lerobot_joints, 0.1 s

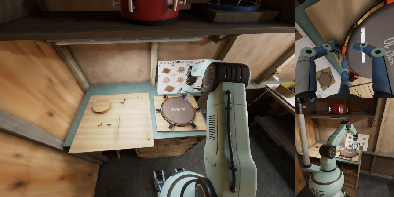R joints 15 47 72 2 54 -141, 581 -155 68, -1 0 -100, -58 81 1, 48, tips 0 -34 147, 26 15 146, -27 15 147. Torso joints 281. Base. Head -5 50. Camera 49 203 707, 64 -6 -77, -9 -100 0
{"j1.pos": 14.6, "j2.pos": 47.0, "j3.pos": 72.4, "j4.pos": 2.5, "j5.pos": 53.7, "j6.pos": -141.5, "grip.pos": 33, "thumb_x.pos": 0.0, "thumb_y.pos": -34.4, "thumb_z.pos": 147.5, "index_x.pos": 26.4, "index_y.pos": 15.1, "index_z.pos": 146.2, "middle_x.pos": -26.5, "middle_y.pos": 15.1, "middle_z.pos": 146.8, "t1.pos": 281.2, "forward.pos": 0.0, "left.pos": 0.0, "turn_left.pos": 0.0, "pan.pos": -5.0, "tilt.pos": 50.0}

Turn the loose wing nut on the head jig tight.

{"j1.pos": 14.6, "j2.pos": 46.9, "j3.pos": 72.5, "j4.pos": 2.5, "j5.pos": 53.7, "j6.pos": -141.4, "grip.pos": 31, "thumb_x.pos": 0.0, "thumb_y.pos": -30.3, "thumb_z.pos": 146.4, "index_x.pos": 26.5, "index_y.pos": 15.1, "index_z.pos": 146.1, "middle_x.pos": -26.5, "middle_y.pos": 14.8, "middle_z.pos": 146.6, "t1.pos": 281.2, "forward.pos": 0.0, "left.pos": -0.1, "turn_left.pos": 0.0, "pan.pos": -4.9, "tilt.pos": 50.0}
